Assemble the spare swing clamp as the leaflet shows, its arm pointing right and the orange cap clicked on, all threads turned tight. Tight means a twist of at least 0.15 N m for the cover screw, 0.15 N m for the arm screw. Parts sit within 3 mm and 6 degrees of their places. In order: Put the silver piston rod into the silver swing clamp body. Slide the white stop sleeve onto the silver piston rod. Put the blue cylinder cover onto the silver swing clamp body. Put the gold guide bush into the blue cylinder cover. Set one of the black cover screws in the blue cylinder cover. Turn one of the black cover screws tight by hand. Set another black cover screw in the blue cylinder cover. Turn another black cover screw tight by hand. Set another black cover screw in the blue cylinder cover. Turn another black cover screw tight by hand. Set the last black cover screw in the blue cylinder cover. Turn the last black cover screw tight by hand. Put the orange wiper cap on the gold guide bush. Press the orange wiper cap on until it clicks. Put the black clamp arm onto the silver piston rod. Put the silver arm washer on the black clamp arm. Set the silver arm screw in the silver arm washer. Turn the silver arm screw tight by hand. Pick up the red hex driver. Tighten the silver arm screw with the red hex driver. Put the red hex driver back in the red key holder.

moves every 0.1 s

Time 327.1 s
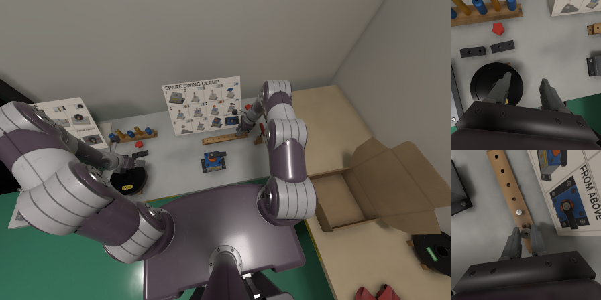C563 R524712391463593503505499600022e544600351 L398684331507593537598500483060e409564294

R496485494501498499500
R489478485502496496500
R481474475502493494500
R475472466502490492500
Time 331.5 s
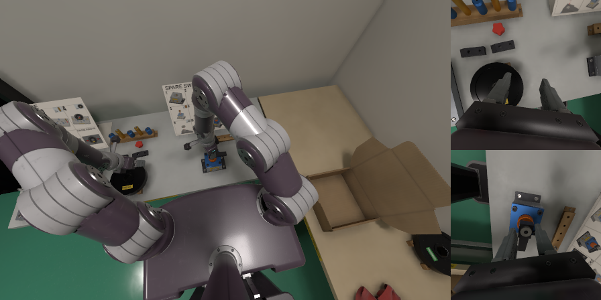C563 R486689345504600502450500586030e500566324 L399684332507593537598500483060e410564295

R510483514499475500500
R513494519498465500500
R514504523498459500500
R515512524499456500500
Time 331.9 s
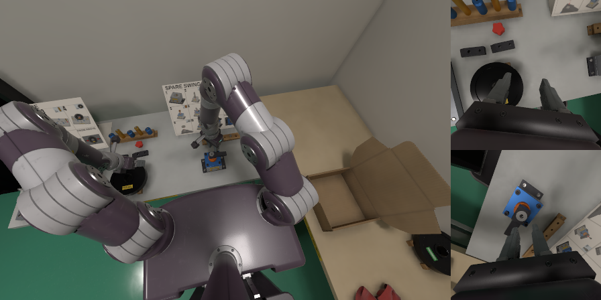C563 R490686353502600501416501554027e505565328 L399684332507593537598500483060e410564295

R515514523499456499500
R515515523499456499500
R515515523499455500500
R516515524499455500500
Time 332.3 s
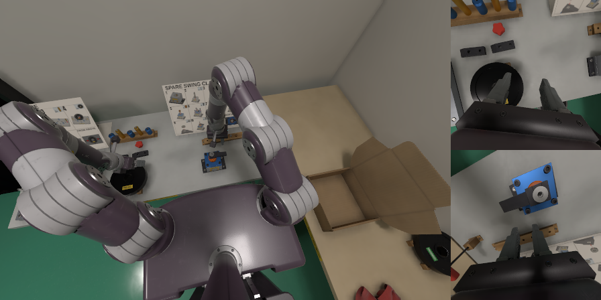C563 R496692362502600501400502493027e509572335 L399684332507593537598500483060e410564295

R516515524500455500500
R516515524500456500500
R515515524500456500500
R515515524500456500500
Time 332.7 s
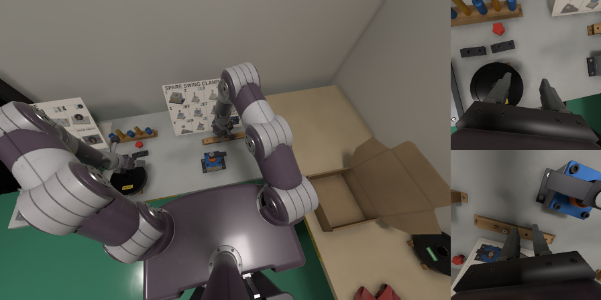C563 R503699373501600501424502434027e514580341 L399684331507593537598500483060e410564295

R515514524500456501500
R516514524500455501500
R515514523500457500500
R514513521500461500500
